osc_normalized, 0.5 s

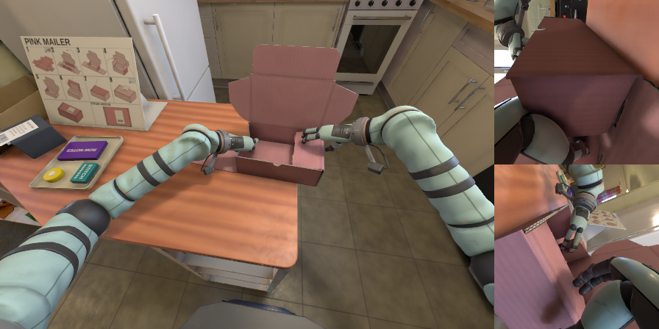R 600 -118 872, 42 18 -89, 15 95 26, 58, tips 13 4 105, 18 76 105, 4 74 105. L 619 81 824, 67 -12 -73, -6 98 -21, 0, tips 10 -34 103, 18 -42 105, 2 -44 104. Base. Head 9 38. Camera 199 13 1264, 61 12 -78, 14 -99 -4

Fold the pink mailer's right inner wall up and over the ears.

[0.007, -0.002, -0.041, -0.156, -0.021, 0.005, -0.39, 0.000, 0.006, 0.000, -0.001, -0.008, -0.001, 0.003, -0.011, 0.000, 0.001, 0.002, -0.001, 0.000, 0.000, 0.000, 1.00, 0.000, 0.000, 0.000, 0.000, 0.000, 0.000, 0.000, 0.000, 0.000, 0.000, 0.000, 0.000, 0.000, 0.000]
